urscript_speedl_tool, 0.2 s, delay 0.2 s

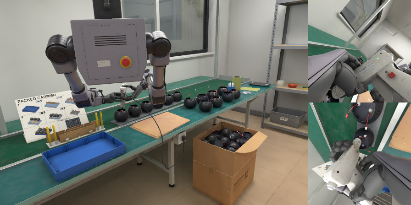R -241 357 1454, -94 -21 -27, -20 98 -5, 65, tips 15 7 124, 24 87 125, 5 87 126, -14 82 122, -35 82 109. L -255 408 1515, 99 11 -6, -7 8 -99, 39, tips 15 -17 125, 23 -71 125, 5 -71 126, -13 -66 122, -32 -65 108. Base. Camera 605, -1 29 96, 100 4 0

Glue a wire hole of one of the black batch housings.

speedl(in_tool([-0.001, 0.005, -0.001, 0.00, 0.00, 0.00]), a=5) # right
rq_move(124) # right
set_thumb([0.000, 0.000, 0.000]) # right
set_index([0.000, 0.000, 0.000]) # right
set_middle([0.000, 0.000, 0.000]) # right
set_ring([0.000, 0.000, 0.000]) # right
set_little([0.000, 0.000, 0.000]) # right
speedl(in_tool([0.000, 0.000, 0.000, 0.00, 0.00, 0.00]), a=5) # left
rq_move(192) # left
set_thumb([0.000, 0.000, 0.000]) # left
set_index([0.000, 0.000, 0.000]) # left
set_middle([0.000, 0.000, 0.000]) # left
set_ring([0.000, 0.000, 0.000]) # left
set_little([0.000, 0.000, 0.000]) # left
set_base([0.000, 0.000, 0.00])
